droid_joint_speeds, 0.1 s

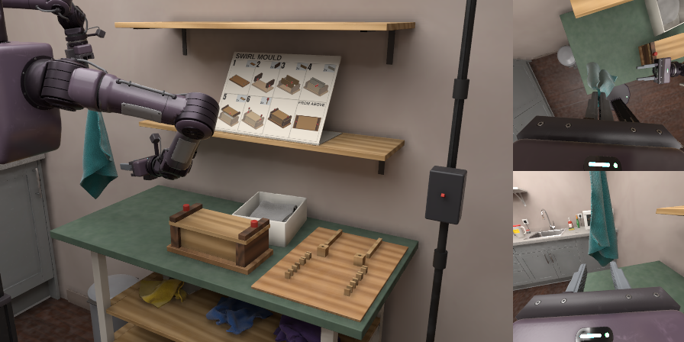R joints 66 60 -111 106 12 31 -123, 442 -42 1126, 18 97 -16, 98 -19 0, 43. L joints 148 34 -126 103 -72 41 -49, 486 161 1381, 11 -9 -99, -40 -92 4, 3. Torso joints 940. Base. Camera -702 -1145 1588, 84 46 -30, 48 -88 0

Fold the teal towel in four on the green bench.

[0.02, 0.05, 0.00, 0.07, -0.02, -0.01, -0.01, 0.61, 0.04, -0.30, -0.09, -0.09, -0.07, 0.00, -0.46, 1.00, 0.000, 0.000, 0.000, 0.00]
